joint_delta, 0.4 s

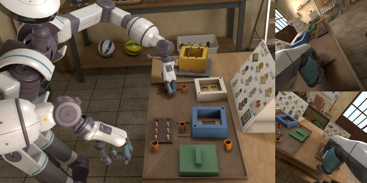R joints 88 122 -63 141 81 -54 37, 396 -499 281, -1 0 -100, 99 -13 -1, 21, tips 21 29 153, 23 86 155, 9 55 93. L joints 103 60 -104 101 114 -44 -58, 643 238 5, 1 0 -100, -14 99 0, 8, tips 24 -38 133, 26 -78 135, 8 -54 93. Torso joints 486. Base. Camera 516 -1236 1054, -3 82 -57, 99 -4 -10

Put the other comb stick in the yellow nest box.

R500500500500500500500499t500500500i500500500m500500500 L499500500500499501500493t500495500i501504500m500500499 B500500500
